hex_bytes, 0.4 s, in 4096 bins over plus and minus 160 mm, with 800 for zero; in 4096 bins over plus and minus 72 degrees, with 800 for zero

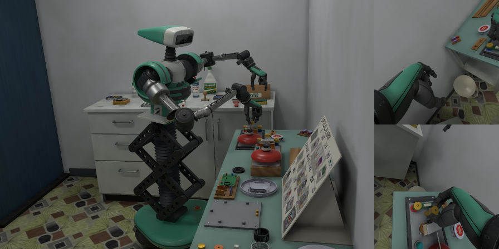R 307 570 1973, 0 100 0, 78 0 62, 19, tips 16 30 125, 24 62 126, 6 66 125, -10 40 66, -21 39 60. L 403 455 2263, 1 100 0, -83 1 55, 41, tips 15 -9 125, 15 -85 126, 6 -43 74, -10 -40 66, -21 -39 59. Base. Camera 648, -2 28 96, 100 7 0

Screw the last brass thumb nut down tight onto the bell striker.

8098038028077FEC91FB87FF8647DD7FC7CF7F48007CD7F68038027C180A7FF7D9800800800800800800944800800800800800800800800800800800800800800800800800800
